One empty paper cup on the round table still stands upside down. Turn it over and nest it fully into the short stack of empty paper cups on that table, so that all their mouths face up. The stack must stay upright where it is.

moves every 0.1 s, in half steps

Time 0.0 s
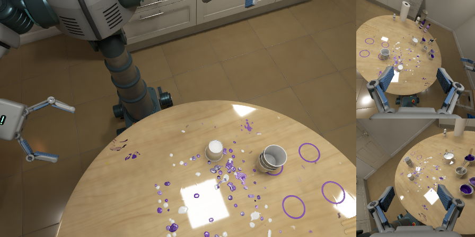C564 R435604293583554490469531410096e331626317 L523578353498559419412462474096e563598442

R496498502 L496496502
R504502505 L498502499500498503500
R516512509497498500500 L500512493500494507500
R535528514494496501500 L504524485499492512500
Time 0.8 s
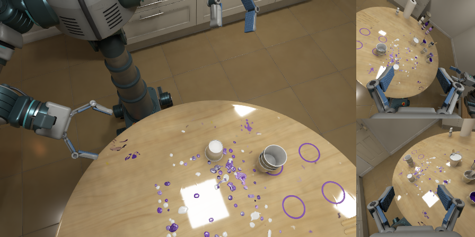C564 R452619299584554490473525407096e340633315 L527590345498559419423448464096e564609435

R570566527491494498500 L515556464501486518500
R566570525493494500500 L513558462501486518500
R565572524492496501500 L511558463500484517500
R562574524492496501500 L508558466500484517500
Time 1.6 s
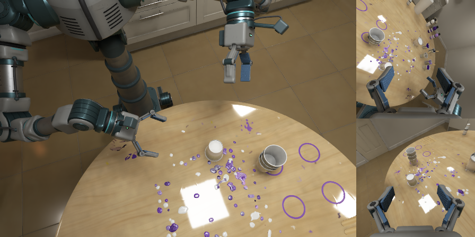C564 R481652308584553491480514403096e359651320 L532617329499559420449431449096e560633429

R553582520493496500500 L497566478500486517500
R553584520492496501500 L493566480500486517500
R552584521492496501500 L492566481500486517500
R550584520493496500500 L492566481500484517500
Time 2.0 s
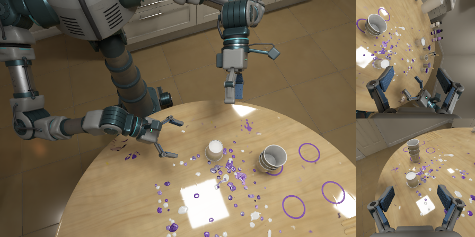C564 R493670312584553491484509402096e368659325 L531633324499559420464425445096e555644429

R550584520491496498500 L490566483501484518500e473548502
R547582518491496498500 L492560484500486517500e474544505
R545580517492496501500 L494552485498486519500
R535566514492496501500 L494540488500486520500
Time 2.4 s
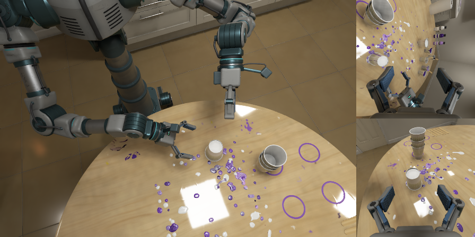C564 R504688316584553491487503401096e377665331 L530646320499559419481421442096e549654429

R526544509493496500500 L496528492501486518500
R511524506494496501500 L495516496500490513500
R500506503497498500500
hold
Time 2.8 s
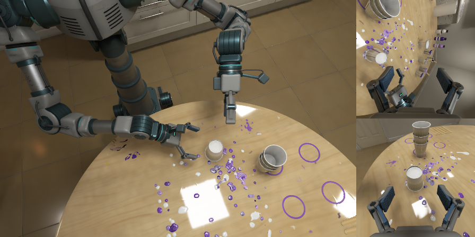C564 R506692317585552491490500401096e381666333 L530649319499559420491420441096e546659429

hold
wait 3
R496494502 L496494502
hold
L496494502
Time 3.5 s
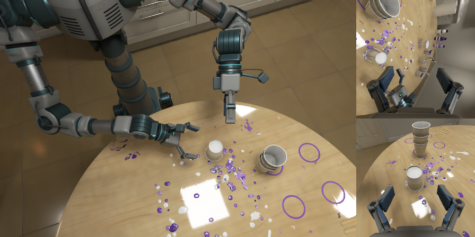C564 R506692317585553491490500401096e380666333 L529649319500560420491420441096e546659429

hold
hold
R513506500
R531516498
R550528500
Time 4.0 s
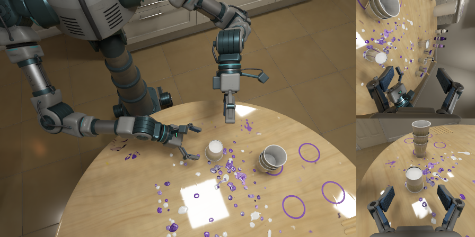C564 R509694316585553491490500401096e384666334 L529649319500560420491420441096e546659428

R563536500500500497500
R564536498
R555530497
R538522499e554476508
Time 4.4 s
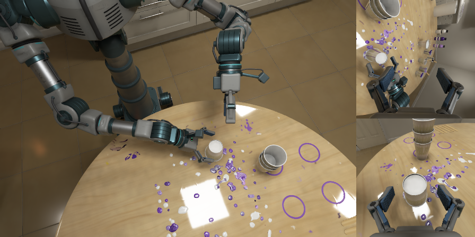C564 R523702315585552492490500401096e398663337 L530649319500560420491420441096e546659428

R523512500e539480505
R508502499e522490504
hold
hold
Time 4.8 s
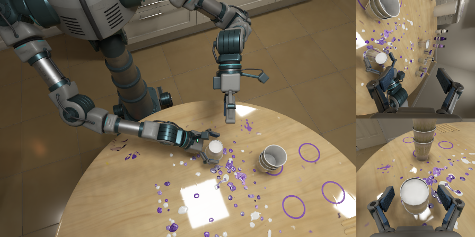C564 R526704315585552491490500401096e403661338 L530649319500560420491420441096e546659428

R498496503500500500460
R498496503500500500460
R498496503500500500460
R496496502500500500468
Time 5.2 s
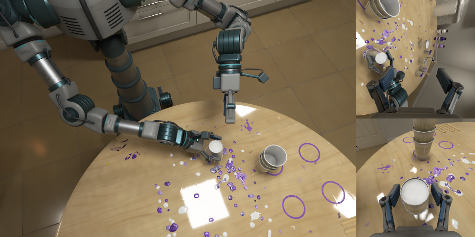C564 R526704315585552491490500401073e403661338 L529649319499559420491420441096e546659428

hold
hold
hold
R499498502500500500492
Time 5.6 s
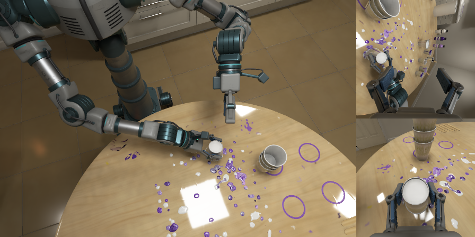C564 R526704315585552491490500401055e403661338 L529649319500559420491420441096e546659428

hold
hold
hold
hold
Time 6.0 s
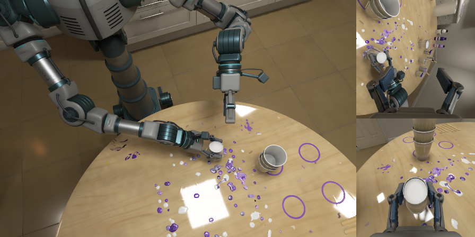C564 R526704315585552491490500401051e403661338 L529649319500559420491420441096e546659428

R498498503500500500495
hold
hold
hold
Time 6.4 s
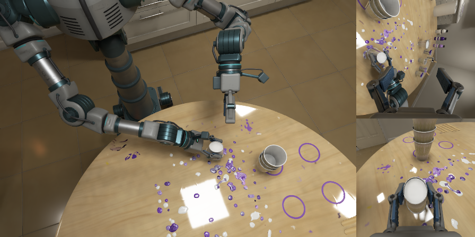C564 R526704315585552491490500401049e403661338 L529649319500559420491420441096e546659428

hold
hold
R498484503503502500500 L493502502499496504500
R497468500506504499500 L489510502500492510500
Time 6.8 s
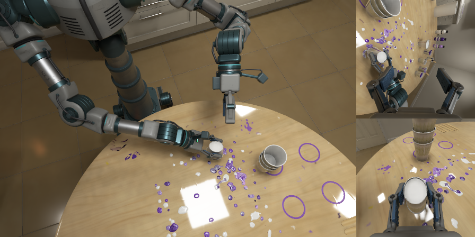C564 R526703315585552491489502401048e403661338 L529650319500559420494420441096e545659429

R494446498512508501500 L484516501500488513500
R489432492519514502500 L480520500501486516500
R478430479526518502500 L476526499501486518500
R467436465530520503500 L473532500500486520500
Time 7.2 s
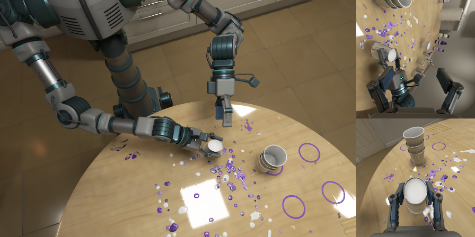C564 R523690312583555490478517404048e400660335 L525655319500560420510420440096e540665428

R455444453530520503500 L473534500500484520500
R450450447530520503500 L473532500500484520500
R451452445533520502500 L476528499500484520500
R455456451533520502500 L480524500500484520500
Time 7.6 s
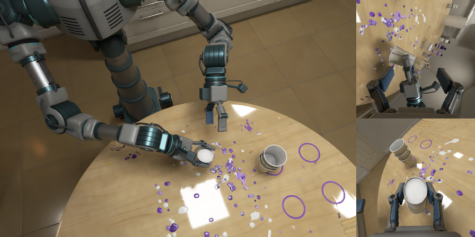C564 R514681302581558491465535413048e394658330 L521662319500560420527423443096e531673428

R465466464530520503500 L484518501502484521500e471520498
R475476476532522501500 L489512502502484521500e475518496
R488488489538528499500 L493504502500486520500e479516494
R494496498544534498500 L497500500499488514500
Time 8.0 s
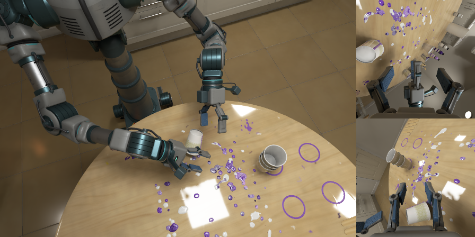C564 R509676296579561493450558436046e392657328 L518665318500560420546429447096e525677428

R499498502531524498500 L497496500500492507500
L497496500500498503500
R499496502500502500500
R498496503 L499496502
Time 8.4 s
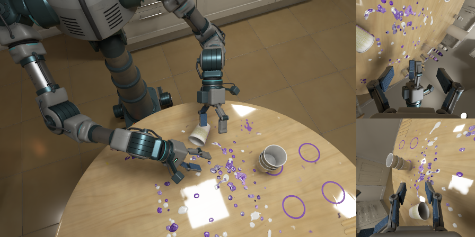C564 R509676295579561493445564446046e393658330 L518665318500560420549431448096e524678427

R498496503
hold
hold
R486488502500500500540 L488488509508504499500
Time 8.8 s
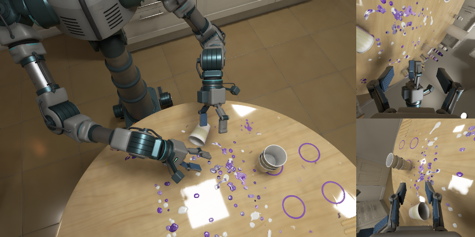C564 R509676296579561493445564446046e393658330 L518665319500561421549431447096e524678427

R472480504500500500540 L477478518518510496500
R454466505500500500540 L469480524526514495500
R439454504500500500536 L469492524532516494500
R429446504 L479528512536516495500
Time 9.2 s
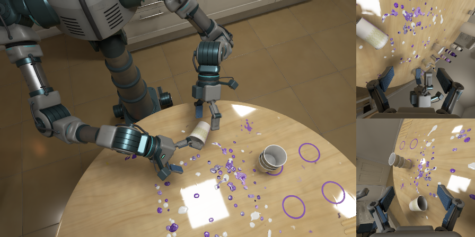C564 R501670296579561492445564446096e385659328 L513663323496573432542439432096e531674419

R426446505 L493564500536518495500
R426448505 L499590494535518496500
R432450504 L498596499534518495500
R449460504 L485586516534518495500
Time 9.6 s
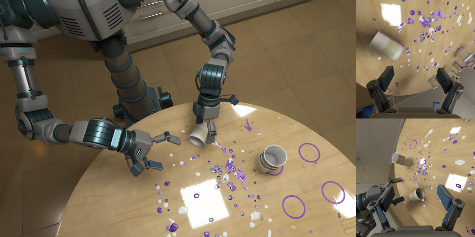C564 R485659297579561492445564446096e373658325 L513681322491589454530459414096e533672415

R466472505 L474568531535518494500e512488487
R482484504 L472542537535516494500e531470476
L479520532532520494500e540458467
L488506519517538490500e534462475
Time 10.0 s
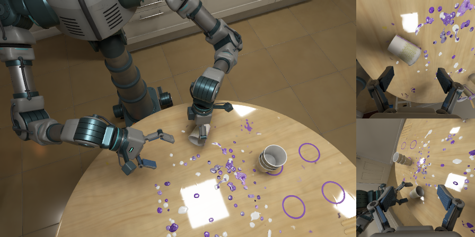C564 R481656297578562493445564446096e370657324 L507692329491598481512482402096e538666410

L496498509501558488500
L498494503494574488500
L499494502492586484500
L497496500492592484500
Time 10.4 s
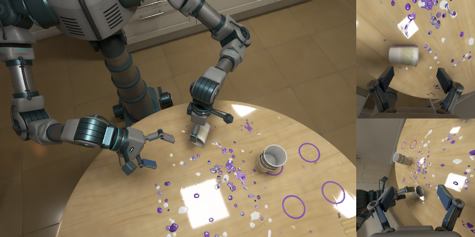C564 R481656297578562493445564446096e370657324 L508692329491598482455480413096e544660409

L496496502492592484500
L497496500490592483500
L499496502489590484500
L499496502491590486500
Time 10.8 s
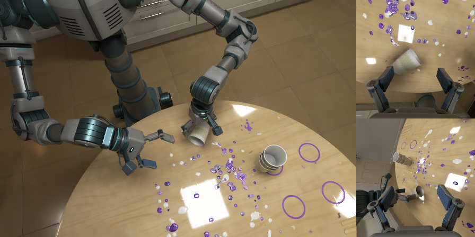C564 R481656297578562493445564446096e370657324 L507692329491598482412484455096e549653408

L496496502492592484500
L497496500492592484500
L497496500492590484500
L499496502492576487500
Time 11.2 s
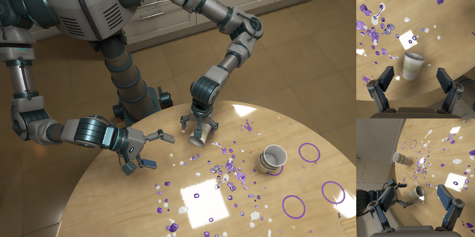C564 R481656297578562493445564446096e370657324 L507692329491598483404496528096e552648407

R499496502 L498496503494556491500
L498498503496530495500
hold
hold
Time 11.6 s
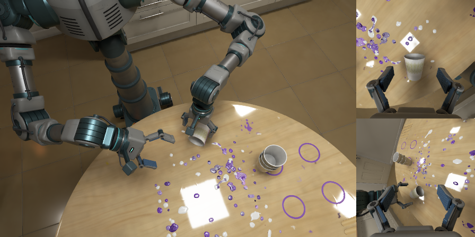C564 R481656297578562493445564446096e370657324 L507692329491598482411500546096e553647407

hold
L497512498500500500500
L495532494
L494556488
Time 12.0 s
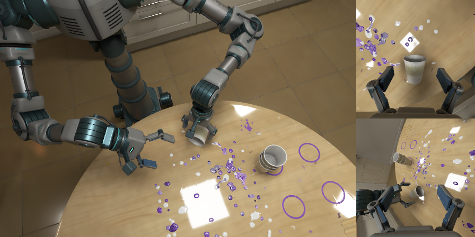C564 R481656297578562493445564446096e370657324 L507697328491598483411500546096e552648407

L492570487
L494570488
L493560490
L495542494
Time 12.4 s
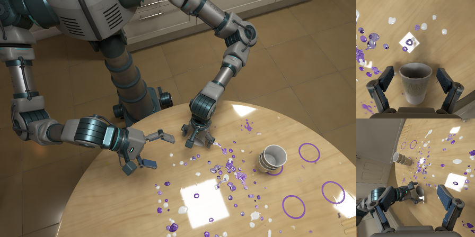C564 R481656297578562493445564446096e370657324 L506712325491598483411499546096e548654406

L495526496
L497510498
hold
hold
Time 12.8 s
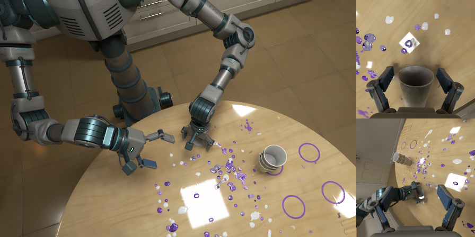C564 R481656297578562493445564446096e370657324 L506714325491598483411500546096e546656406

L498496503500500500461
hold
hold
hold
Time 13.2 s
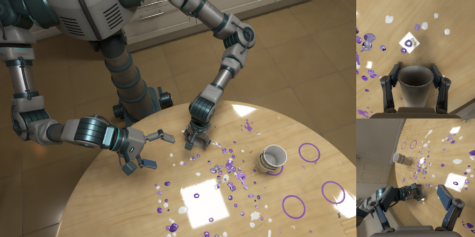C564 R481656297578562493445564446096e370657324 L506714325491598483411500546068e547656406

hold
hold
hold
hold
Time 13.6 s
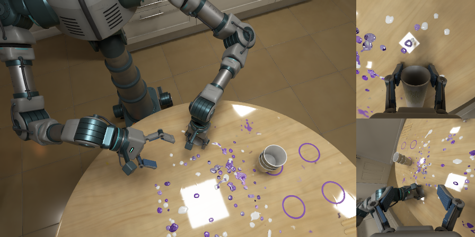C564 R481656297578562493445564446096e370657324 L506714325491598483411500546059e547655406

L497486500496500502500
L498468499490500503497
L498442499482500507500
L501422498477500510500
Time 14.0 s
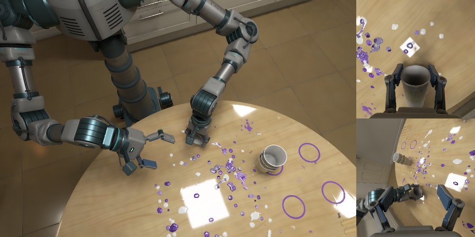C564 R481656297578562493445564446096e370657324 L506708324488596476411501546059e549653409

L513414492472498514500
L527416488467498518500
L544422481466500519500
L558426476464500518500
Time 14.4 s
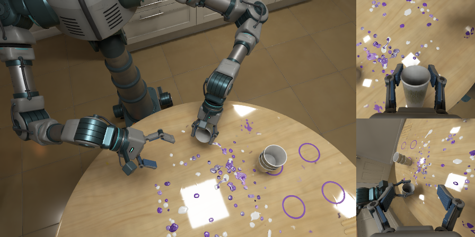C564 R481656297578562493445564446096e370657324 L512691322478586455411501545059e556643420

L565428474464498518500
L565432474467500518500
L559434475468500516500
L556436475469498514500
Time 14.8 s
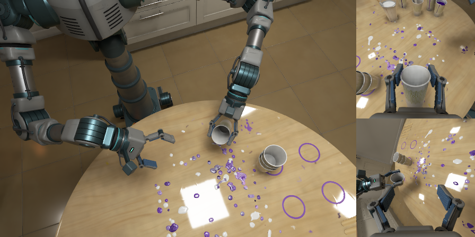C564 R481656297578562493445564446096e370657324 L527675315467567433411501545059e561631429

L551442479470498513500
L549446482473498512500
L546452482475498514500
L547454481473500512500e491530506
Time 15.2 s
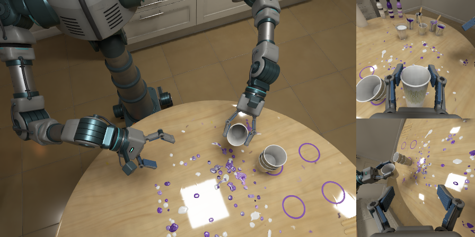C564 R481656297578562493445564446096e370657324 L538664311462549421410501543059e562627433

L555458477470500513500e483558500
L566462475469498514500e474580488
L576474472468498516500e462598471
L583484470465498516500e455600451
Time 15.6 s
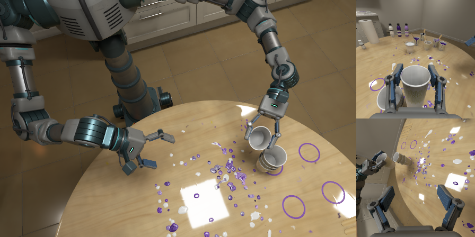C564 R481656297578562493445564446096e370657324 L554658305459526413410500543059e556642431

L578490469465498516500
L570494473466500515500
L551492479466500515500
L531492486468498516500
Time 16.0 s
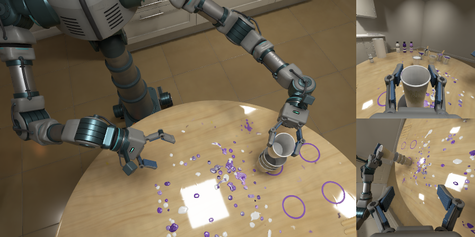C564 R481656297578562493445564446096e370657324 L568657300457501410410500543059e548656418

L513494492480498510500
hold
hold
hold
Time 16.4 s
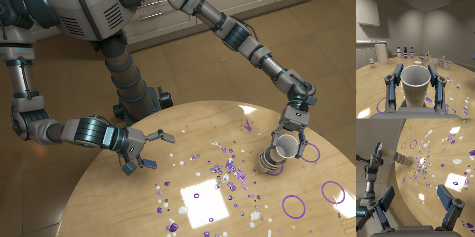C564 R481656297578562493445564446096e369657324 L570657299458491410409500542059e545659413

L498508503498500499500
L498520506
L496536505500500497500
L499550504
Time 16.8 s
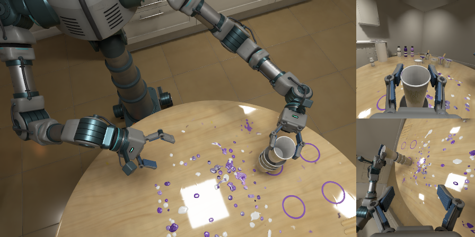C564 R481656297578562493445564446096e369657324 L570664300458491410409502542059e543661413

L498554503500500497500
L496550502
L497540500
L497530500
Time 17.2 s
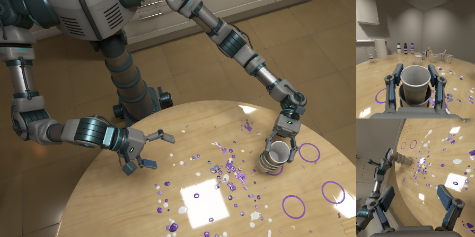C564 R481656297578562493445564446096e369657324 L570674300458491410409502542059e541663409

L498518503
L498510503
hold
hold
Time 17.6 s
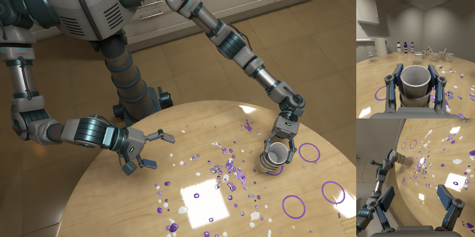C564 R481656297578562493445564446096e369657324 L570677300458491410409502542059e540664407

hold
L496496502
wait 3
L496494502500500500529
hold
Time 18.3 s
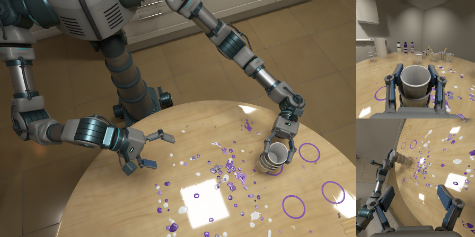C564 R481656297578562493445564446096e369657324 L570677300458492410409502542061e540664408

hold
hold
hold
hold
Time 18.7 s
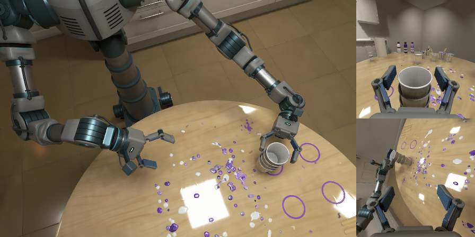C564 R481656297578562493445564446096e369657324 L570677300458492410409502542088e540664408

L498496509498500499508
L504494521
L515494539500500500500
L524492561
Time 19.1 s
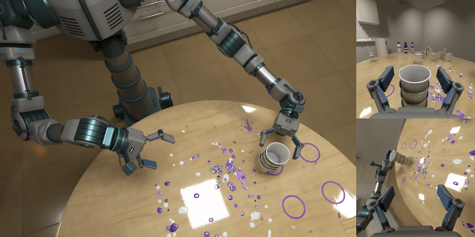C564 R481656297578562493445564446096e370657324 L571677303458491410409503542096e541664411

L530490573
L531490578
L527490568
L518492546
